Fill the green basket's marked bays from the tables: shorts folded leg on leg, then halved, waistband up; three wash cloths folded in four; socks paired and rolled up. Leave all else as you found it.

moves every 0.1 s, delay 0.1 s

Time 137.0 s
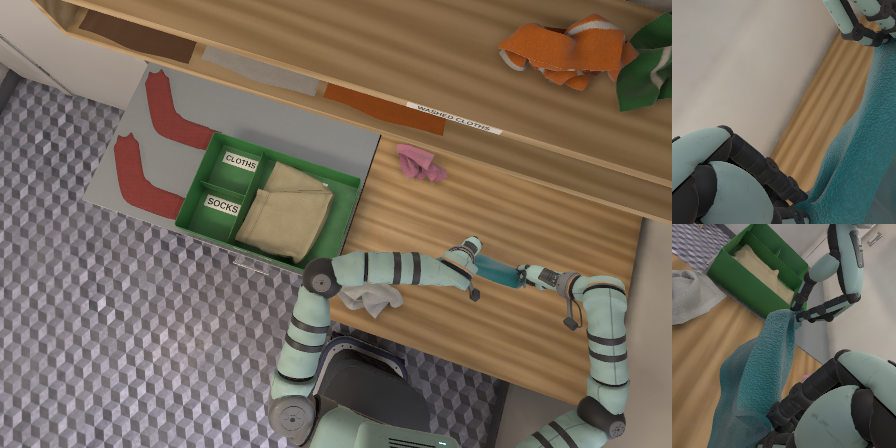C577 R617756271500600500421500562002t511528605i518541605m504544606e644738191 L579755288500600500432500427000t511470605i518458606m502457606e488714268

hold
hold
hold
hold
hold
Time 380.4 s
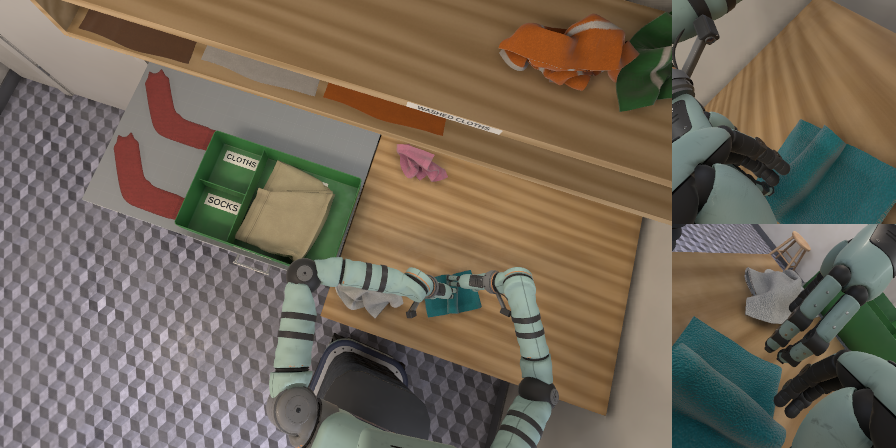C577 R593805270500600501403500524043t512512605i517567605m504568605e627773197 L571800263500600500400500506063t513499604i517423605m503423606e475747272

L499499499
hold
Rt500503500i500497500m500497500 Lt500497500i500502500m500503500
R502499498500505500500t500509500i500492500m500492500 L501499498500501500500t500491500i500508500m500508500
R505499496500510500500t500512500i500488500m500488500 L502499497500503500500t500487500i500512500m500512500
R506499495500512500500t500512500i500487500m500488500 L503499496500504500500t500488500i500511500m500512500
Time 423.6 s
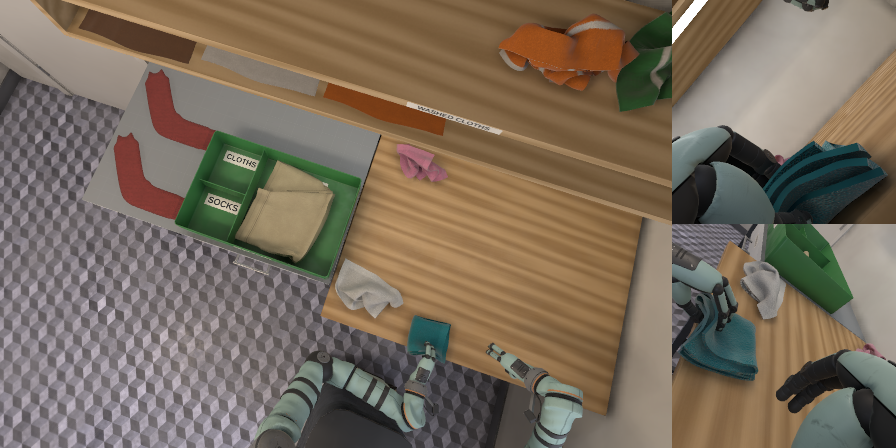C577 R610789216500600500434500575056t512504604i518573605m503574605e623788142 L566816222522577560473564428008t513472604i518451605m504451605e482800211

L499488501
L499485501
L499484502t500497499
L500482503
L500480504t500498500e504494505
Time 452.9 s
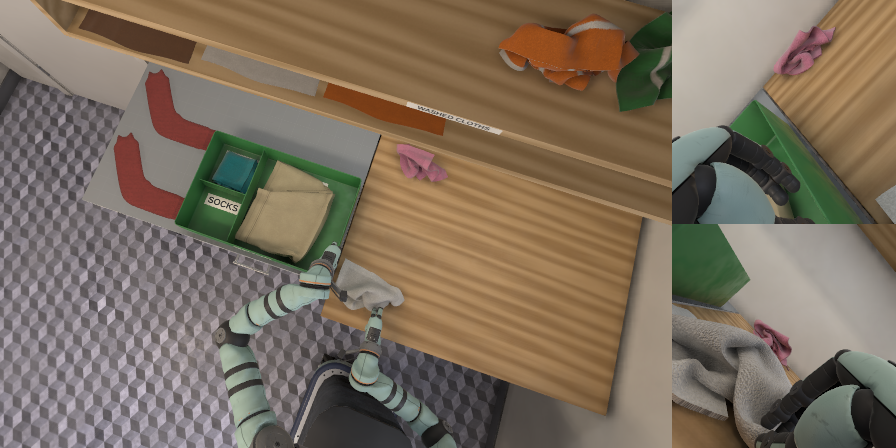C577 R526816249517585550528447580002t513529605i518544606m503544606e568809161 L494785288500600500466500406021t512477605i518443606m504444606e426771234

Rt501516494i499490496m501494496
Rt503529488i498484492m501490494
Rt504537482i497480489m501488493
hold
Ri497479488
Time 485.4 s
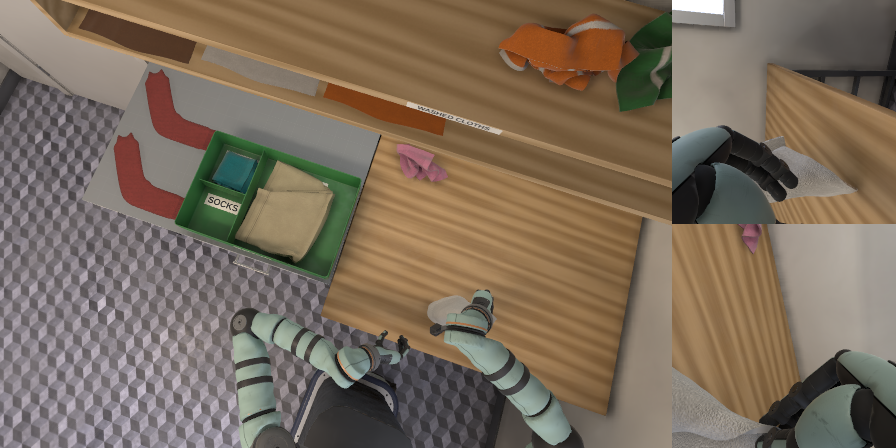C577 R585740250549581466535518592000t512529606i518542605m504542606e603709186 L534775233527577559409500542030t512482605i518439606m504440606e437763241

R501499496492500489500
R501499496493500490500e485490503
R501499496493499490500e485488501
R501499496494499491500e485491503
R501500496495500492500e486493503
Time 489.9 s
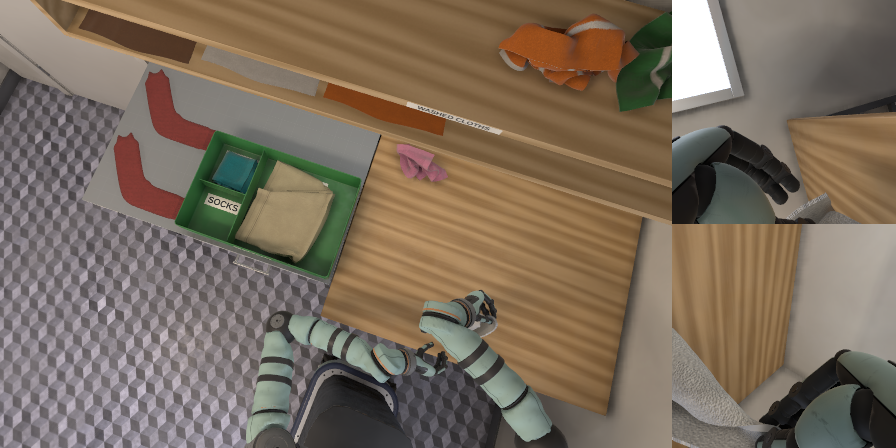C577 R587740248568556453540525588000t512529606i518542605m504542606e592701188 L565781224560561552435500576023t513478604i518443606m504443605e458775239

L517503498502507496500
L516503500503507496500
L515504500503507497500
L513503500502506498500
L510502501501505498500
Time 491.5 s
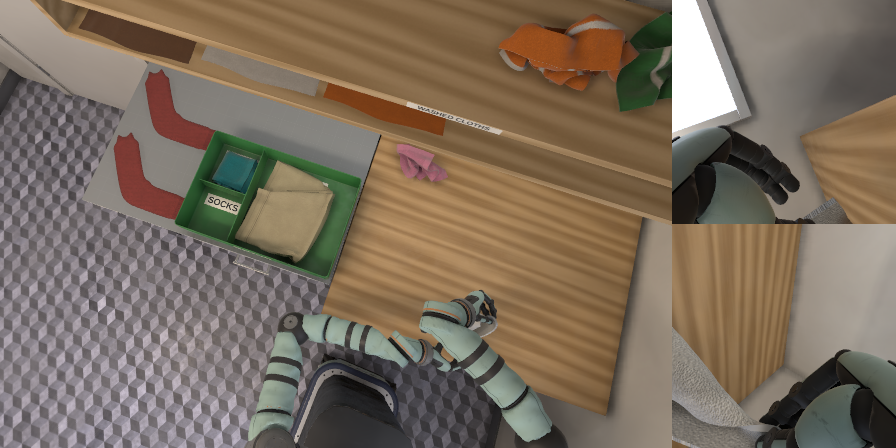C577 R587740248568556453540525588000t512529606i518542605m504542606e592701188 L579786225573553543449500586023t513478604i518443606m504443605e467776238

L507505504
L508504503
L508504502
L506504502
L505503502
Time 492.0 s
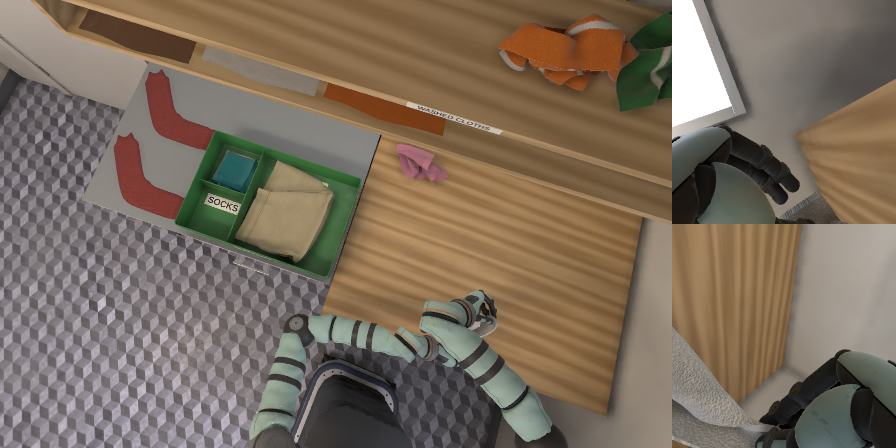C577 R587740248568556453540525588000t512529606i518542605m504542606e592701188 L584789227573553543449500586023t513478604i518443606m504443605e470777237

L503501501
hold
hold
hold
hold
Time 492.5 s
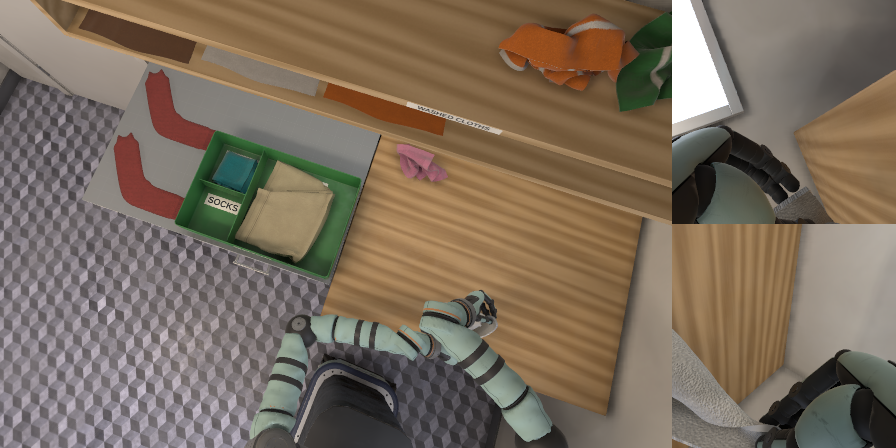C577 R587740248568556453540525588000t512529606i518542605m504542606e592701188 L585790228573553543449500586023t513478604i518443606m504443605e471777237

hold
hold
hold
Lt500496500i500505500m500504500
Lt500495500i500506500m500505500
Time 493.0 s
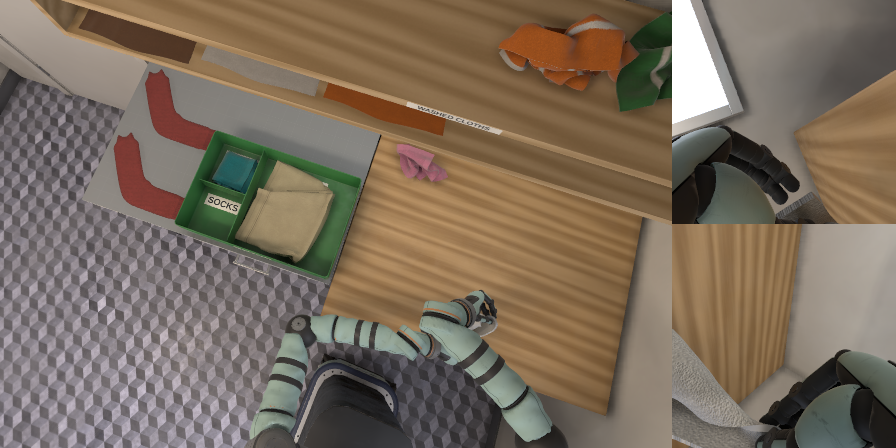C577 R587740248568556453540526588000t512529606i518542605m504542606e592701188 L585790228573553543449500586023t513478604i518443606m504443605e471777236

Lt500495500i500506500m500506500
Lt500496500i500507500m500506500
Lt500496500i500506500m500506500
Lt500496500i500507500m500506500
Lt500496500i500507499m500506499
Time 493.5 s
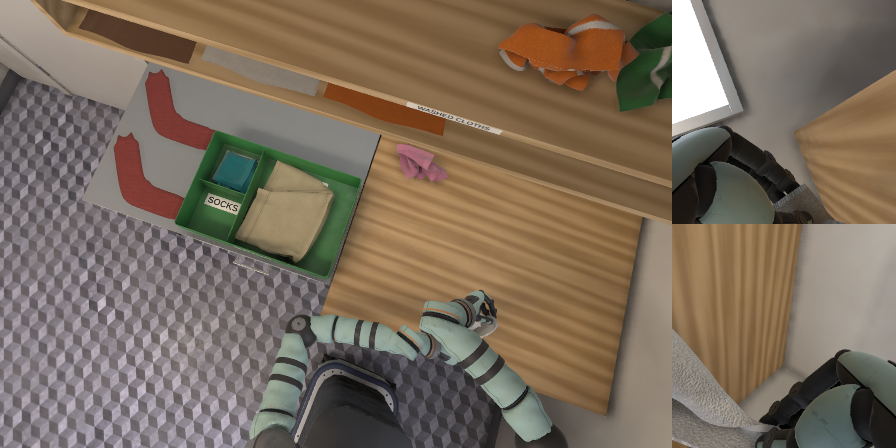C577 R587740248568556453540525588000t512529606i518542605m504542606e592701188 L585790228573553543449500586008t513472604i518452606m504451606e471777237

Lt500496500i500508498m500506499
Lt500495500m500505500
Lt500494499m500505500
Li499503499m500502500
Lt502483494i498511496m500505497
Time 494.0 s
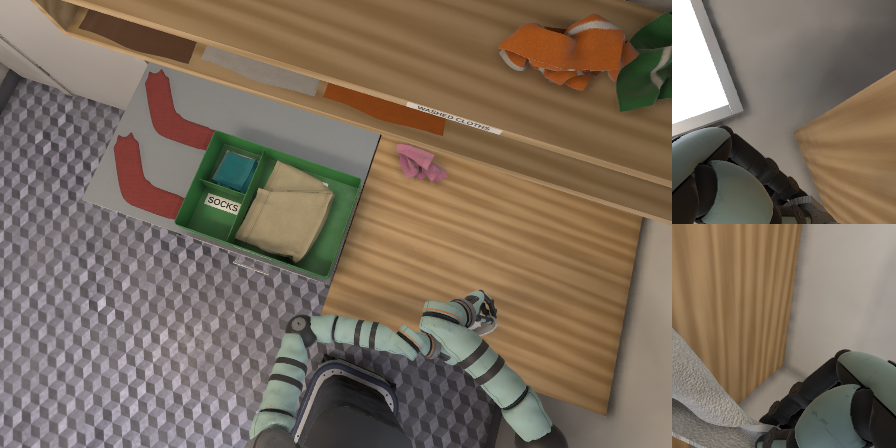C577 R587740248568556453540525588000t512529606i518542605m504542606e592701188 L585790228573553543449500586000t512470606i518458606m503458606e471777236

Lt503472487i497518491m501509494
Lt505466482i497523488m501511493
hold
hold
Li497519489m500512493
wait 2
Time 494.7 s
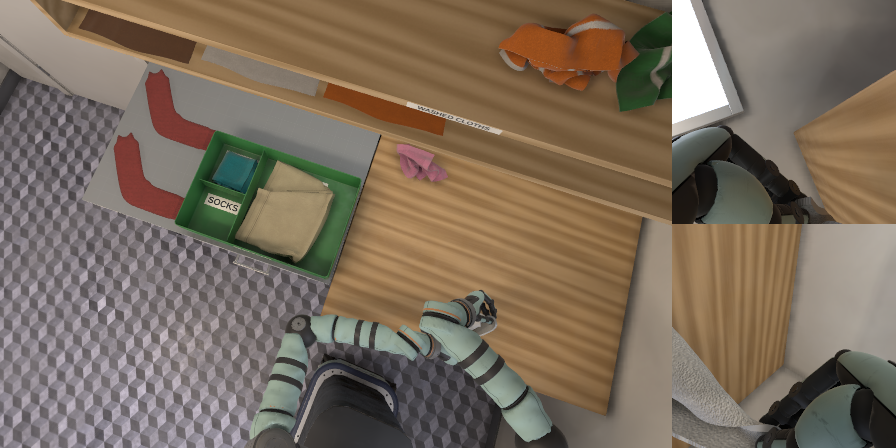C577 R587740248568556453540525588000t512529606i518542605m504542606e592701188 L585790228573553543449500586000t512468605i518461604m504458606e471777237

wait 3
R503498501501500503500 L500492494498497502500
R507498504503500506500 L500486489497493504500
R510497505504501507500 L501484488496492505500
R511497504505501507500 L502483487496492505500
R510498504505501507500 L501482486496491506500
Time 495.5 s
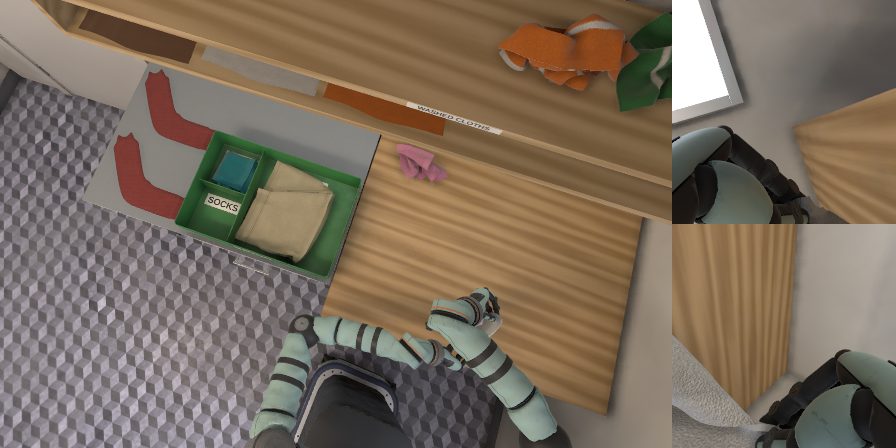C577 R590740250564562454539525589000t512529606i518542605m504542606e595703188 L585786225567558547442501582000t511468605i518461604m503458606e474776237

R510498505505501507500 L500482487495490506500
R509497505505500508500 L501482487495490506500
R509497504505500508500 L501481488495490506500
R509498503505501508500 L501480488494490506500
R509498502506501509500 L501480488494490506500
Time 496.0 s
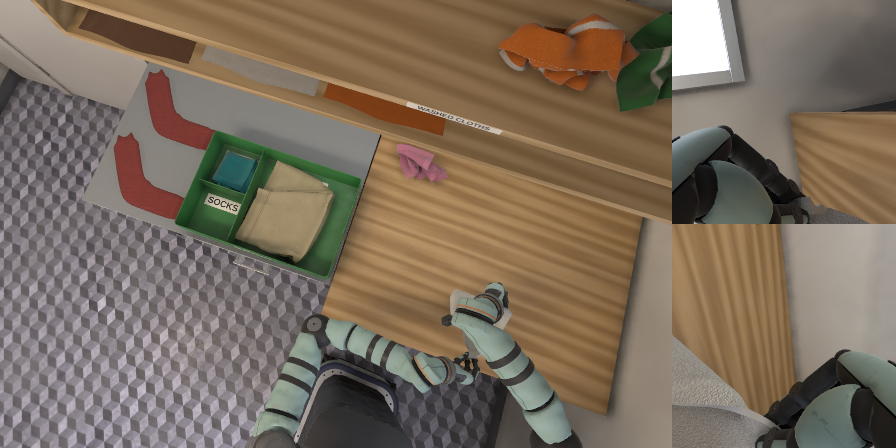C577 R595740253553575460536522590000t512529606i518542605m504542606e601706186 L585777219550569552428500569000t511468605i518461604m503458606e484769237

R508500502506500510500 L501480489494491505500
R508502502506499510500 L501481490493491504500
R507506501505499509500 L501481490492490504500
R506509501505500509500 L500481491492490504500
R506512501505500509500 L500482492492491504500e513484497
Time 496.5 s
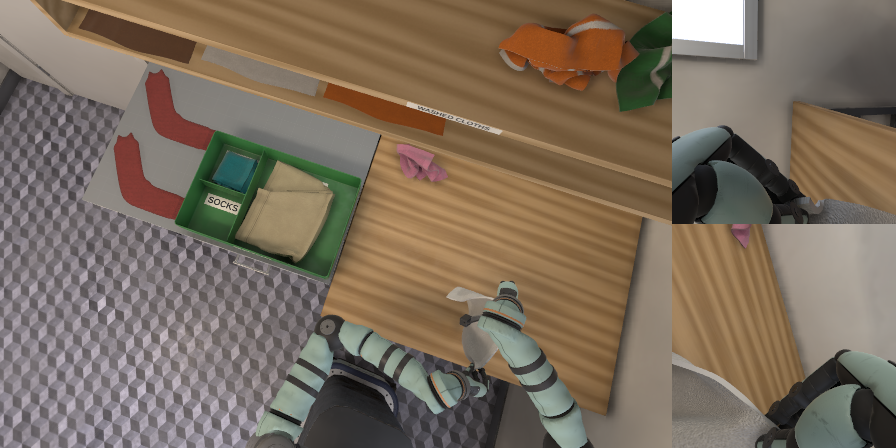C577 R600742255538587469533519593000t512529606i518542605m504542606e609710182 L586767213533580550416501555000t511468605i518461604m503458606e493757237

R505514501505499509500 L501482492493492504500e513484496
R505515500505500509500 L501483493494492504500
R505515499505500509500 L500484494494492504500
R504515499505499508500 L500484495494492503500
R503514500504500507500 L500486495494493502500
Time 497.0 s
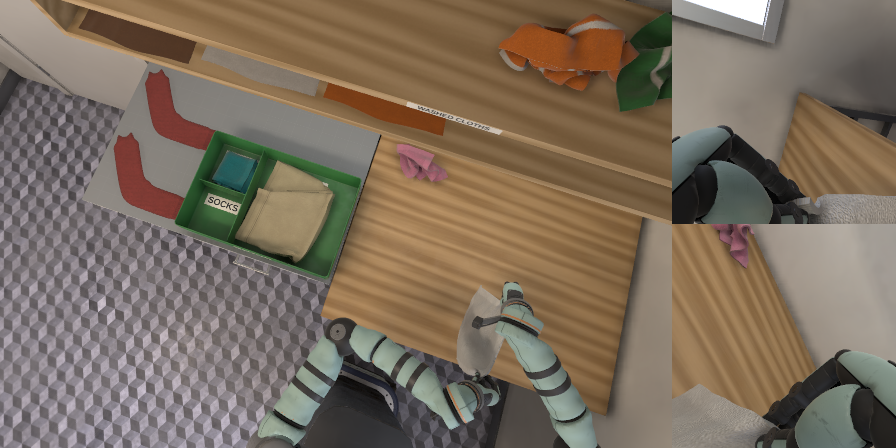C577 R603751256522595478529515594000t512529606i518542605m504542607e618718178 L586759209519589542408500540000t511468605i518461604m503458606e499747235

R501508500502500504500 L499491497496496502500
hold
hold
hold
hold
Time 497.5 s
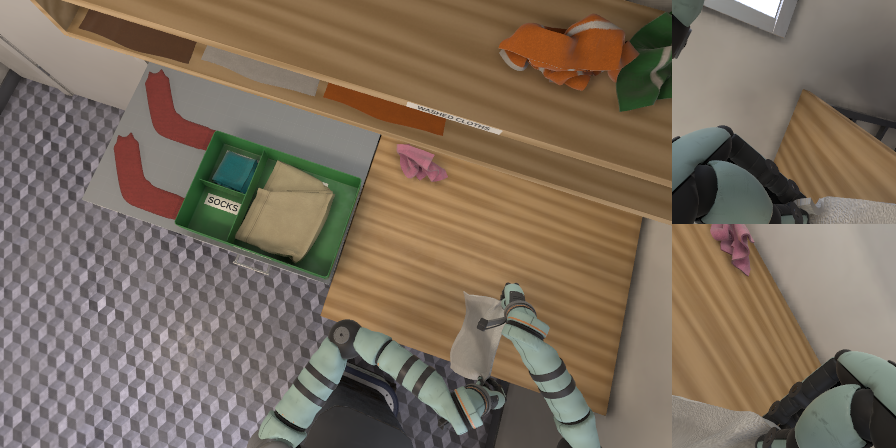C577 R604755257516597481528514595000t512529606i518542605m504542607e621721176 L586755208513592538406499534000t511468605i518461604m503458606e501742234

hold
hold
R498498499
hold
hold
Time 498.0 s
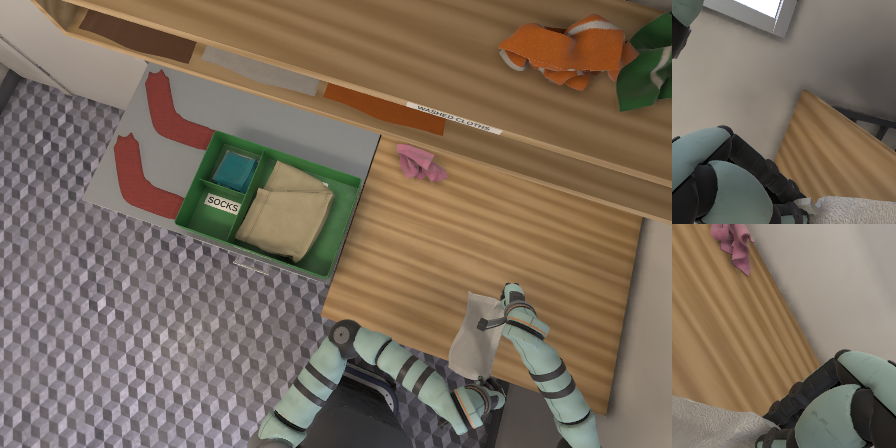C577 R604755257516597481528514595000t512529606i518542605m504542607e621721176 L586755208513591538406500534000t511468605i518461604m503458606e501742234

hold
hold
hold
hold
hold
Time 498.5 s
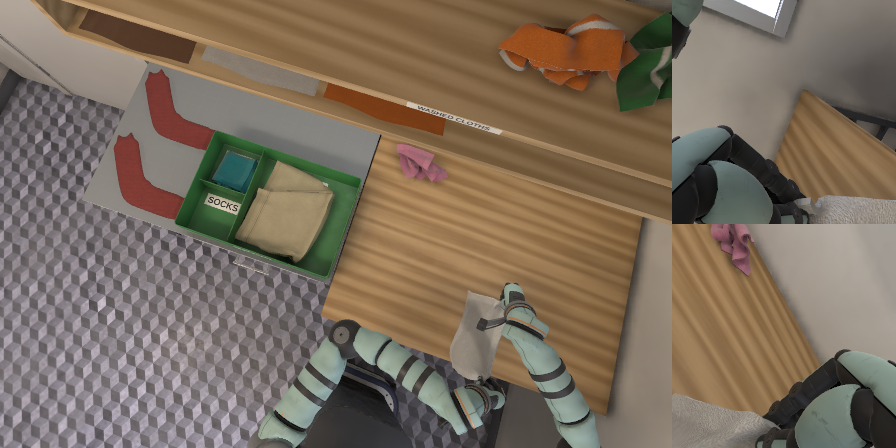C577 R604755257516597481528514595000t512529606i518542605m504542607e621721176 L586755208513591538406500534000t511468605i518461604m503458606e501742234

hold
hold
hold
hold
hold
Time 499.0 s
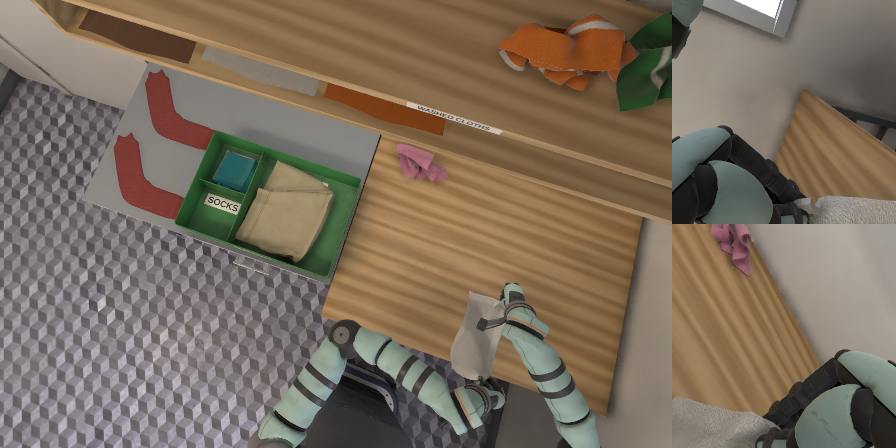C577 R604755257516597481528514595000t512529606i518542605m504542607e621721176 L586755208513591538406500534000t511468605i518461604m503458606e501742234

hold
hold
hold
hold
hold
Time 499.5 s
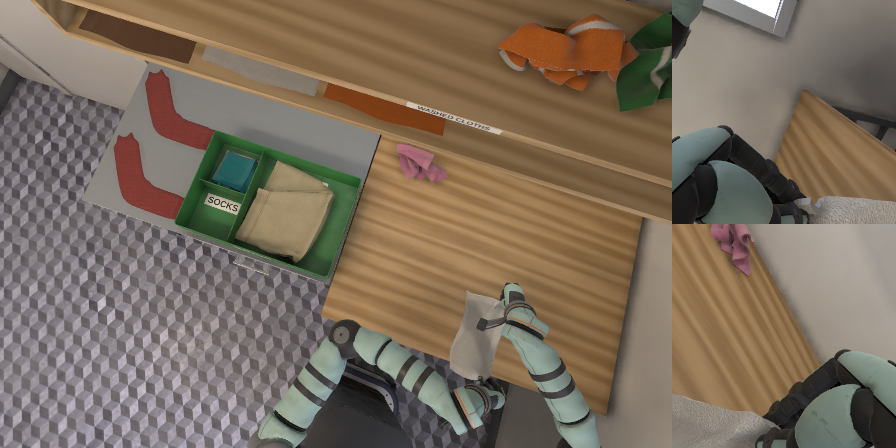C577 R604755257516597481528514595000t512529606i518542605m504542607e621721176 L586755208513591538406500534000t511468605i518461604m503458606e501742234

hold
hold
hold
hold
hold
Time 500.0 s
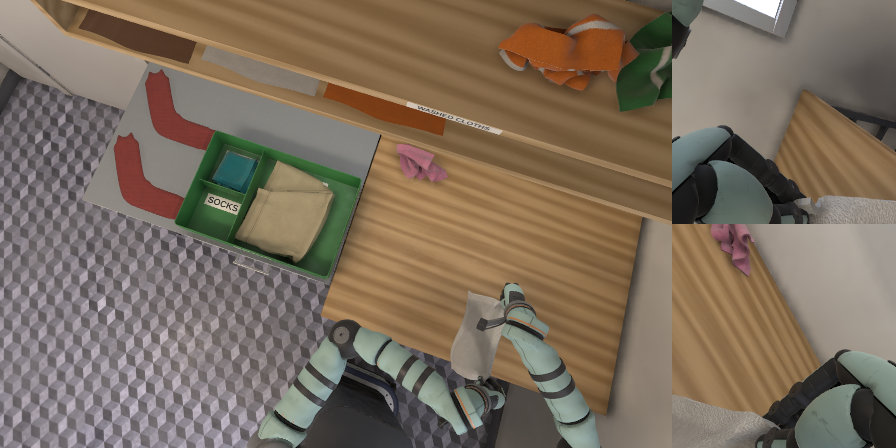C577 R604755257516597481528514595000t512529606i518542605m504542607e621721176 L586755208513591538406500534000t511468605i518461604m503458606e501742234

hold
R498504499 L497505500
R496510500 L495511500
R494512501 L494512501
R493512501 L493511501
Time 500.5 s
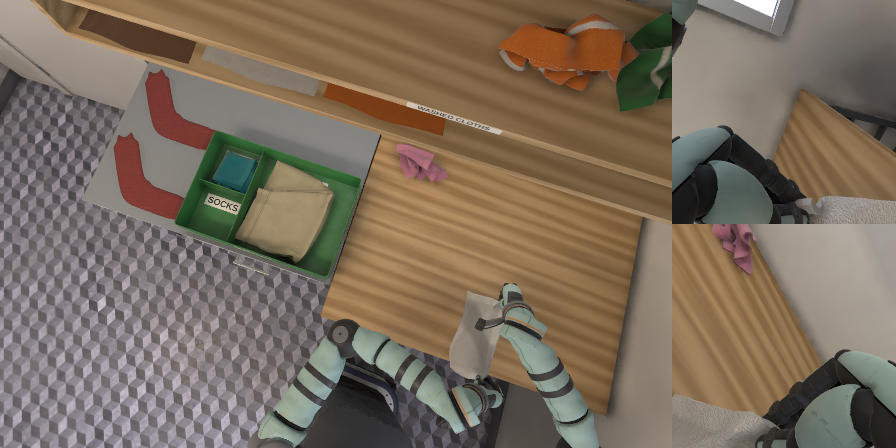C577 R603758257516597481528514595000t512529606i518542605m504542607e621722176 L586758208513591538406500534000t511468605i518461604m503458606e500744235

R491512502 L491511502
R489511503 L489511502
R487509503 L487510503
R485508504 L485509504
R484508504 L484508505
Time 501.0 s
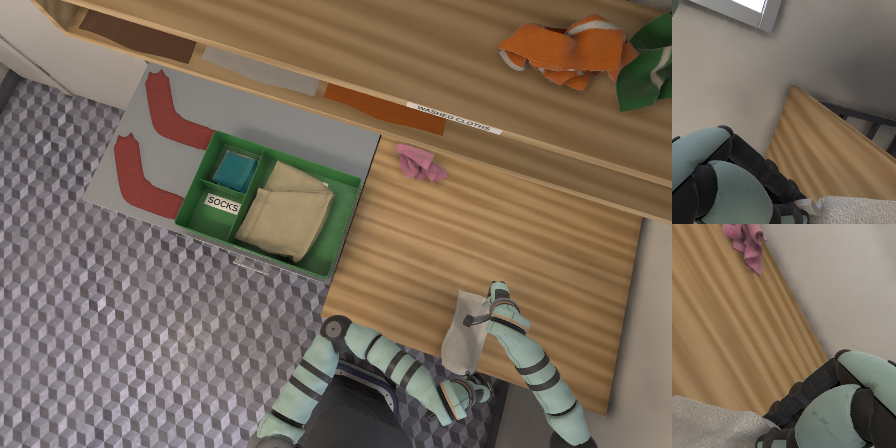C577 R599765259516597481528514595000t512529606i518542605m504542607e619725178 L581765210514591538406500534000t511468605i518461604m503458606e495750237

R484507504 L484507504e486513504
R484506504 L484506505
R482505505 L483506505
R481505505 L482505505
R482505505 L481504505
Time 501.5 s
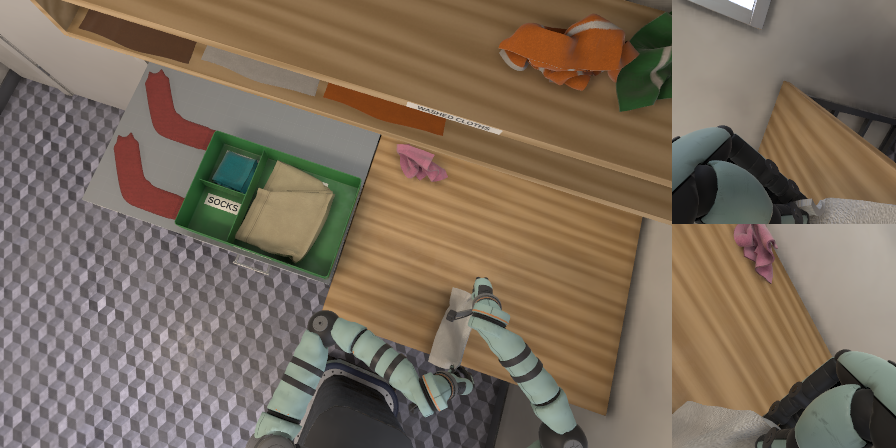C577 R591769261516597481528514595000t512529606i518542605m504542607e615727183 L573769213514591538406500534000t511468605i518461604m503458606e487755240

R482505505 L482505505
R482505505 L482506505
R483506505 L483507505
R483507505 L483507505
R482508504 L483508505
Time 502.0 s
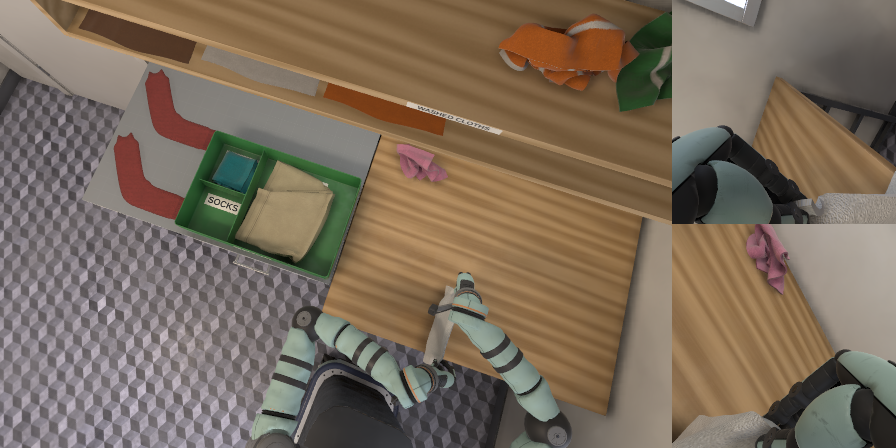C577 R581773265516597481528514595000t512529606i518542605m504542607e608729189 L564773216514591538406500534000t511468605i518462604m503458606e477759243

R482509505 L482509506
R482509505 L482509506
R483509505 L483510505e481514499
R484510504 L485511503
R487511503 L487510503
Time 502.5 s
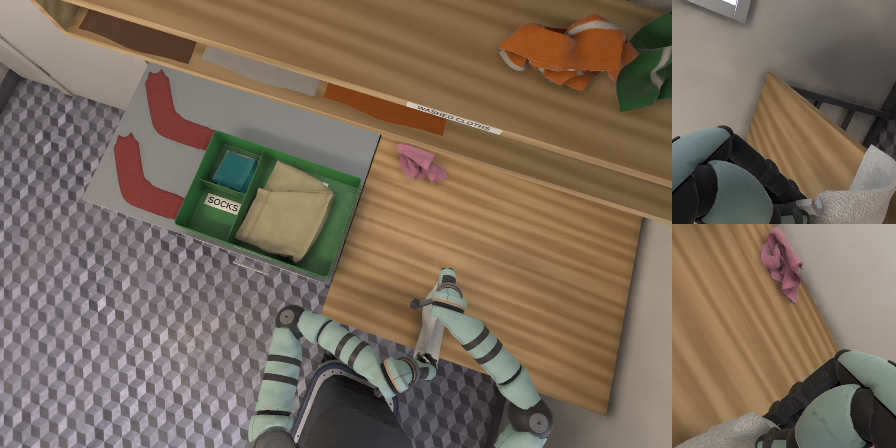C577 R572779268516597481528514595000t512529606i518542605m504542607e601732194 L554779220514591538406500534000t511468605i518462604m503458606e466765243

R490510502501500501500 L490510503
R493510501 L493511501
R497511499 L497511499
R500511498 L500511499
R503511497 L503512498
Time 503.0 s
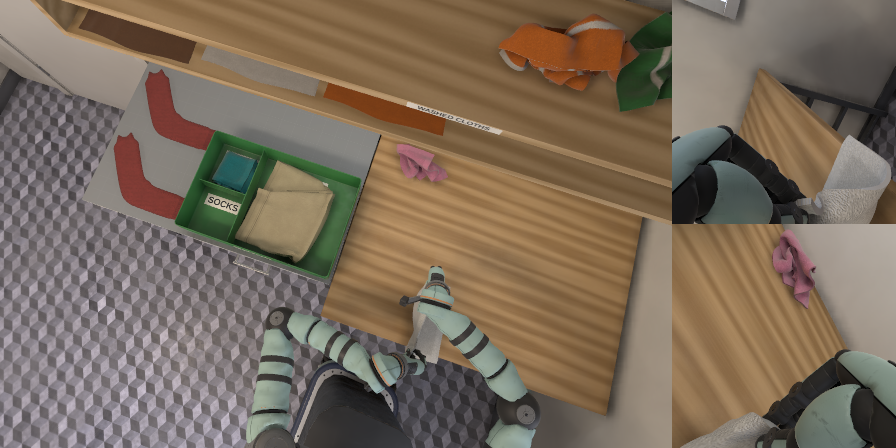C577 R566787270516597481528514595000t512529606i518542605m504542607e597736196 L548787222514591538406500534000t511468605i518462604m503458606e459770242

R505511497 L505511497
R504506498 L504506497
hold
hold
hold
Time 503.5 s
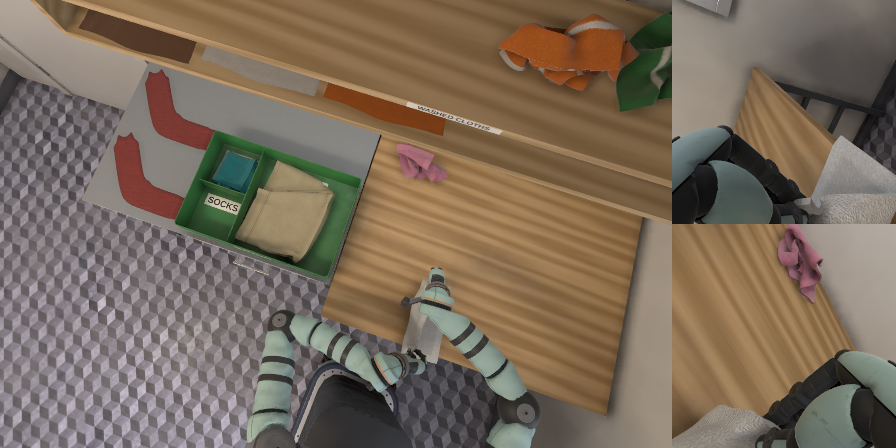C577 R567791270516597481528514595000t512529606i518542605m504542607e599739195 L550792221513591538406500534000t511468605i518462604m503458606e459774240

hold
hold
R501502498499502501500 L504501497500498501500
R503505498498503502500 L509504495500496502500
R505506498498504503500 L511506495500495503500
R505507497499504504500 L512507494500495504500
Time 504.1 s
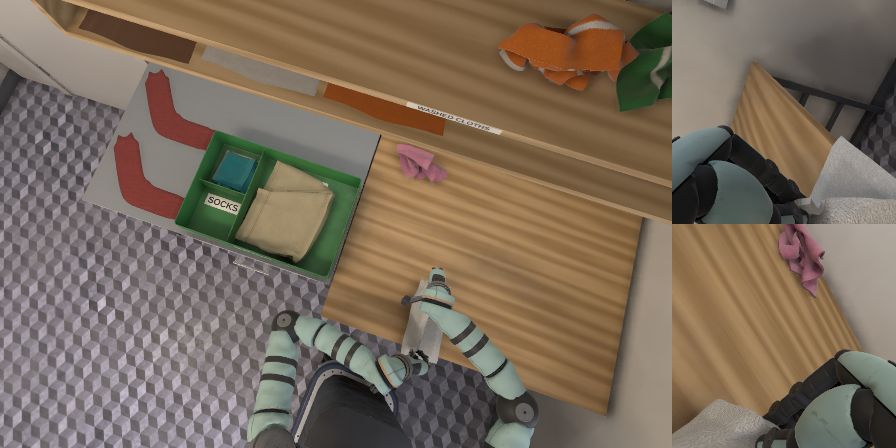C577 R568793270513597479531516594000t512529606i518542605m504542607e599740195 L552793220510592539405498530000t511468605i518462604m503458606e462774240

R506507497499504504500 L512508494500494504500
R507508497498505504500 L512508495500494504500
R508509497498505504500 L511508495499496505500
R509509497498505505500 L511509494498498505500
R512510497499506505500 L512510495498498506500
